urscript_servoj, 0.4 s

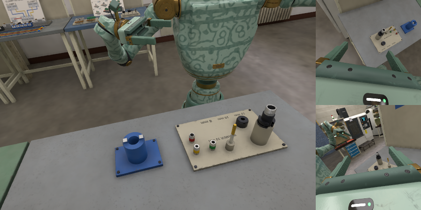R joints -2 43 43 131 -79 77 -52, 370 -295 1192, 52 85 0, 85 -52 -12, 110. L joints 80 59 -30 129 127 -115 -110, 436 225 1224, 57 -38 -73, -55 -84 2, 110. Torso joints 329. Base. Camera 943 -342 1363, -78 2 -62, 9 99 -9
servoj([-0.0372, 0.7433, 0.7425, 2.2856, -1.3828, 1.3439, -0.9068]) # right
rq_move(0) # right
servoj([1.3971, 1.0354, -0.5177, 2.2588, 2.2221, -2.0124, -1.9254]) # left
rq_move(0) # left
set_torso([0.329])
set_base([0.000, 0.000, 0.0000])

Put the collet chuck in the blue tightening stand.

servoj([0.2992, 0.7222, 0.4323, 2.1764, -1.5106, 1.3276, -0.7209]) # right
servoj([1.3959, 1.0357, -0.5167, 2.2584, 2.2222, -2.0116, -1.9267]) # left
